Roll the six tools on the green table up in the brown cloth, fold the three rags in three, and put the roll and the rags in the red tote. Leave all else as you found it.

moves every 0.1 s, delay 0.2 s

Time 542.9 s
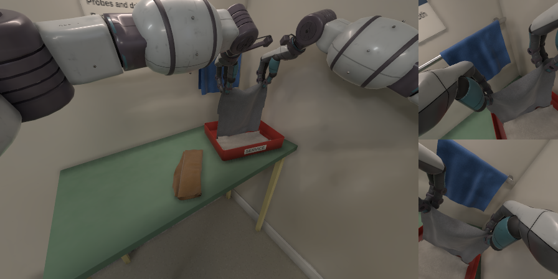C533 R564542430489598514468483593001t522551652i530571653m506573654e641533312 L520544414506598520531517407000t522451652i530432654m506430654e433507309 E483533

R503505491 L503505491499500500500
R503505490499500500500 L503505490
R503506490499500499500 L504506490499500499500
R504508490498500499500 L504508490498500499500
R503511490 L504510490
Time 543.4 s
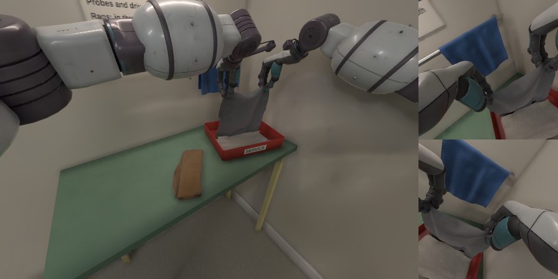C533 R566545425490599513468484594001t522551652i530571653m506573654e645535308 L521547410507598519532516407000t522451652i530432654m506430654e431508309 E483533

R504512491 L503512490498500500500
R504512490498500500500 L504512490
R504512490 L504513490498500500500
R503512490 L503513490e496502499
R503513490499500499500e507502492 L503513490499500499500
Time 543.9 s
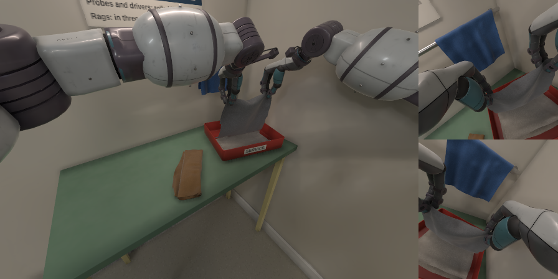C533 R568551420491599511468487594001t522551652i530571653m506573654e648536304 L524553404507598516532513406000t522451652i530432654m506430654e430511309 E483533

R504513489498500499500e508500490 L503511490499500499500
R504512489 L504512489498500499500
R504513489498500500500 L504513489
R504513489 L504514489498500500500
R504513489498500500500 L504513490
